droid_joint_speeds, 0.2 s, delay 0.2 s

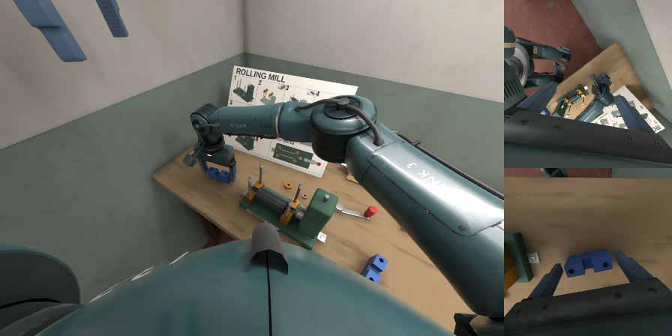R joints 90 -17 -109 52 -78 75 -96, 470 144 34, 0 0 -100, 29 96 0, 98. L joints 157 41 -120 95 -42 105 -33, 360 219 427, 0 0 -100, 98 18 0, 110. Torso joints 406. Base. Head 4 48. Camera 108 5 473, 67 5 -74, 7 -100 0

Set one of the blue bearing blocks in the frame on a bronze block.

[0.00, 0.00, 0.00, 0.00, 0.00, 0.00, 0.00, 0.41, 0.00, 0.00, 0.00, 0.00, 0.00, 0.00, 0.00, 0.00, 0.000, 0.000, 0.000, 0.00, 0.00, 0.00]
